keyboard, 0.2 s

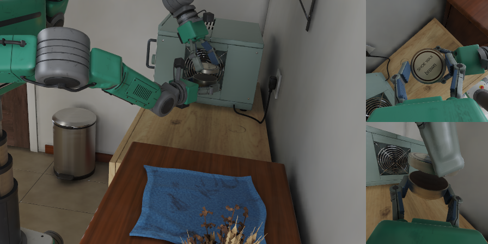R 110 404 1182, 62 1 78, 78 -1 -62, 71. L 109 343 1176, 49 80 -35, -59 0 -80, 76. Camera 592, 4 41 91, 99 -10 0

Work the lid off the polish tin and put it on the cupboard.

R> x17 L> d9 f1 w12 x20
